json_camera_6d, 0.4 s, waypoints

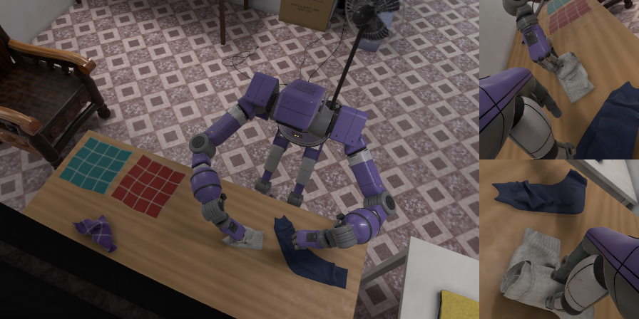R -20 319 1355, -10 48 87, 88 45 -15, 6, tips 15 29 126, 24 49 125, 7 52 126, -10 43 56. L 242 324 1235, -1 52 85, 98 16 -8, 24, tips 15 -19 124, 15 -74 125, 7 -43 74, -10 -40 66. Base. Camera 2184, 1 -52 -86
{"right": {"position": [-0.020, 0.319, 1.355], "rotation": [0.460, -0.754, 0.469, 0.883, 0.447, -0.147], "gripper": 0.006, "thumb": [0.015, 0.029, 0.126], "index": [0.024, 0.049, 0.125], "middle": [0.007, 0.052, 0.126], "ring": [-0.010, 0.043, 0.056]}, "left": {"position": [0.242, 0.324, 1.235], "rotation": [0.178, -0.838, 0.516, 0.984, 0.159, -0.081], "gripper": 0.024, "thumb": [0.015, -0.019, 0.124], "index": [0.015, -0.074, 0.125], "middle": [0.007, -0.043, 0.074], "ring": [-0.010, -0.040, 0.066]}, "base": [0.000, 0.000, 0.000]}

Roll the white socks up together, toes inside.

{"right": {"position": [-0.012, 0.321, 1.352], "rotation": [0.394, -0.781, 0.486, 0.868, 0.489, 0.082], "gripper": 0.000, "thumb": [0.016, 0.048, 0.120], "index": [0.022, 0.042, 0.123], "middle": [0.006, 0.045, 0.123], "ring": [-0.010, 0.043, 0.056]}, "left": {"position": [0.242, 0.324, 1.236], "rotation": [0.178, -0.838, 0.515, 0.984, 0.159, -0.081], "gripper": 0.024, "thumb": [0.015, -0.019, 0.124], "index": [0.015, -0.074, 0.125], "middle": [0.007, -0.043, 0.074], "ring": [-0.010, -0.040, 0.066]}, "base": [0.000, 0.000, 0.000]}
